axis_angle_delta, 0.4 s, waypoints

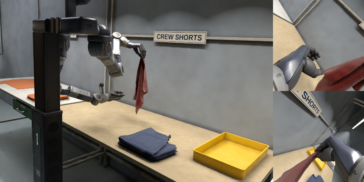R 579 -75 518, 29 -42 -86, 50 -71 50, 0, tips 14 41 125, 22 54 127, 3 52 126, -13 47 122, -28 48 109. L 510 53 221, 84 -54 -1, -54 -84 0, 42, tips 15 -18 124, 21 -75 125, 4 -75 125, -12 -76 122, -28 -77 109. Base. Camera -688 -1223 612, 71 67 -20, 69 -72 6

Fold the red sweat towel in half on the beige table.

right position: 0.0 0.0 0.0; thumb: 0.7 3.9 -2.1; index: -0.3 -2.4 -1.1; middle: 0.1 -1.2 -0.6; little: 0.0 0.0 0.0
left position: 0.0 0.0 0.0; gripper: 4.2; thumb: 0.0 0.0 0.0; index: 0.0 0.0 0.0; middle: 0.0 0.0 0.0; ring: 0.0 0.0 0.0; little: 0.0 0.0 0.0
base: 0.0 0.0 0.0
